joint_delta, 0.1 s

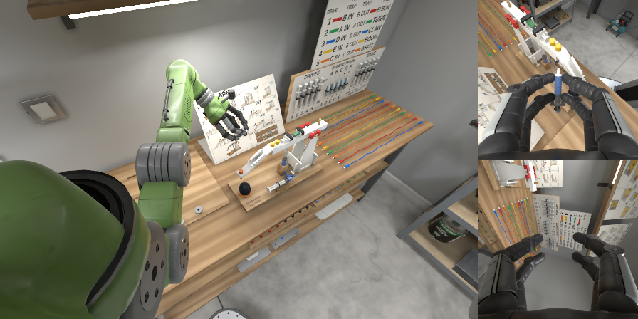R joints 26 30 57 48 99 -111 -13, 698 -247 494, 67 66 -34, 15 33 93, 46, tips 18 -31 146, 18 31 146, -18 31 146, -18 -31 146. L joints 30 25 74 5 101 -142 55, 594 302 273, 19 -66 -72, -96 -28 0, 9, tips 18 12 147, 18 -13 147, -18 -13 146, -18 12 146. Torso joints 772. Base. Head 29 49. Camera 103 38 766, 58 32 -75, 48 -88 0

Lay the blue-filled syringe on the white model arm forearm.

R501503496497500501497500t500500500i500501500m500500500r500500500 L498501498501498502500491t500494498i500509497m500508497r500492497 B502493506 E501500
